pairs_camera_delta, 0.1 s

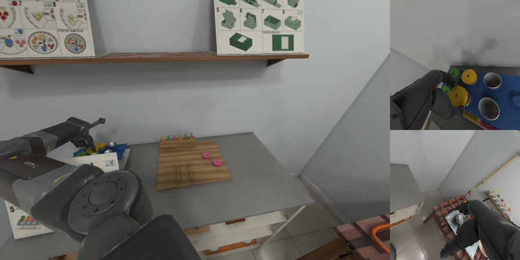R 428 85 13, -1 81 58, 77 -37 52, 96, tips 15 -12 123, 21 106 124, 4 106 125, -13 107 122, -28 104 102. L -591 105 745, 2 82 57, 82 32 -48, 48, tips 15 -15 125, 24 -78 125, 6 -78 125, -10 -43 56, -22 -42 51. Base. Head 50 35. Camera 664, 0 -81 -58

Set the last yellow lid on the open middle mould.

R: position x=+0 y=+0 z=+0 rotation rx=-0.1 ry=-0.1 rz=+0.1 | L: position x=-2 y=+6 z=+6 rotation rx=-2.6 ry=+1.8 rz=-2.6 grip=-15 thumb thumb_x=+1 thumb_y=-12 thumb_z=-1 index index_x=-1 index_y=+7 index_z=+0 middle middle_x=+0 middle_y=+6 middle_z=-1 ring ring_x=+0 ring_y=+0 ring_z=+0 little little_x=+0 little_y=+0 little_z=+0 | base forward=+0 left=+0 turn_left=+0.0
